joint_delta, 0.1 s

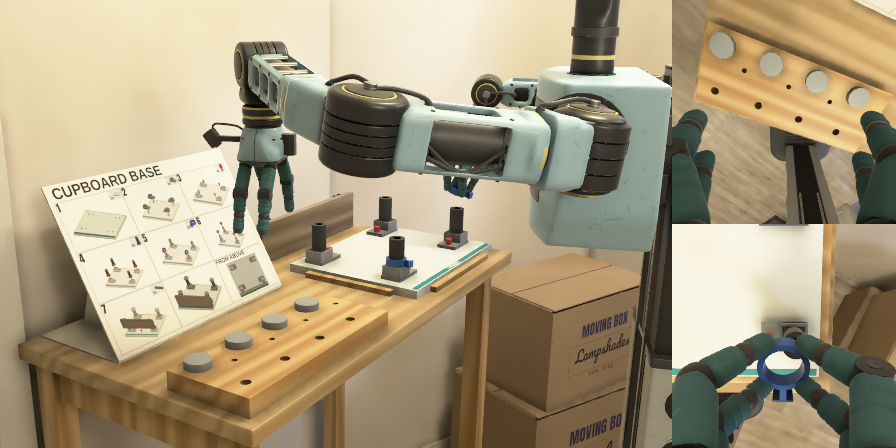R joints 93 130 -93 130 -96 77 -70, 272 -509 121, 24 -7 -97, -33 -94 -2, 15, tips 20 -15 130, 19 16 130, -19 16 130, -19 -16 130. L joints 97 31 -85 85 -85 99 -35, 513 122 208, 0 0 -100, 0 -100 0, 112, tips 19 66 131, 19 -66 131, -19 -66 131, -19 66 131. Torso joints 737. Base. Camera 147 1212 512, 22 -94 -27, -97 -23 0

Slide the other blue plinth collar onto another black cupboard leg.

R486509454488463445486485t499514494i501478490m501479491r501521491 B500500500
